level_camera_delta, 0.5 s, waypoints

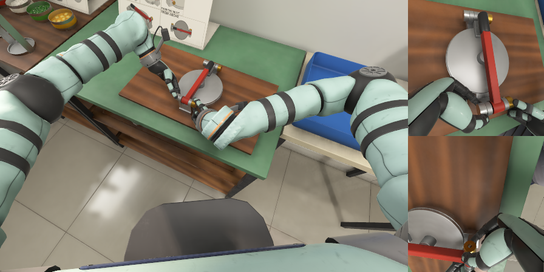R -20 438 312, -37 16 91, -11 97 -22, 12, tips 13 21 104, 13 54 106, 6 37 62. L -78 438 349, 40 35 -85, -23 -86 -46, 8, tips 13 -24 104, 13 -54 105, 5 -37 55. Base. Head -5 54. Camera 503, 1 90 43, 100 -1 0

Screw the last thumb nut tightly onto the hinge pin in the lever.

R502500501406501543488t501516496i502488496m500500496 L500499498585500458492t502487496i502511497m500500498 B500500500 E500499
